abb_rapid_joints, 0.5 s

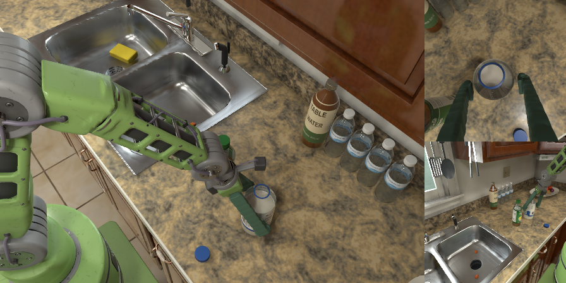R joints 24 14 127 0 15 0, 563 -215 112, 36 -16 -92, -40 -92 0, 110. Torso joints 16. Camera 196 -503 1050, 36 45 -82, 78 -63 0
MoveAbsJ [23.5,14.2,127.3,-0.4,15.3,0.3], vmax, fine, tool0;
g_MoveTo 109.9;
Set_torso [15.6];

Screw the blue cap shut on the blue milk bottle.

MoveAbsJ [24.9,11.1,129.3,0.4,28.9,-17.4], vmax, fine, tool0;
g_MoveTo 69.8;
